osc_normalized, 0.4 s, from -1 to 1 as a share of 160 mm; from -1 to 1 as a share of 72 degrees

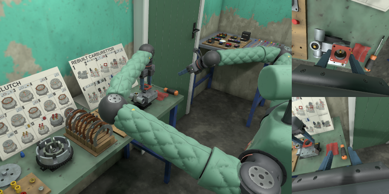R 666 -342 1016, 79 -1 -62, -1 -100 0, 48. L 801 -155 956, 0 0 -100, 0 -100 0, 57. Base. Camera 49 835 1626, 52 -68 -52, -79 -61 2

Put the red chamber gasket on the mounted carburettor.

[0.000, 0.000, 0.000, 0.000, 0.000, 0.000, 0.13, 0.001, -0.002, -0.044, 0.000, 0.000, 0.000, 0.03, 0.000, 0.000, 0.000]
